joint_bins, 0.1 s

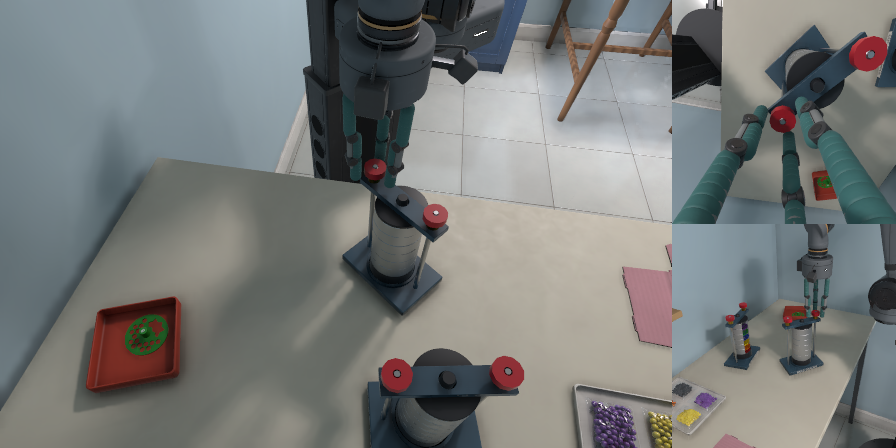R joints 27 27 3 127 -17 59 10, 344 -278 222, -1 -1 -100, 98 18 -1, 41. Torso joints 797. Base. Camera 668 -539 657, -50 30 -81, 54 84 -2

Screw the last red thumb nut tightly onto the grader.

134 118 127 129 127 128 91 82 128 128 128 128
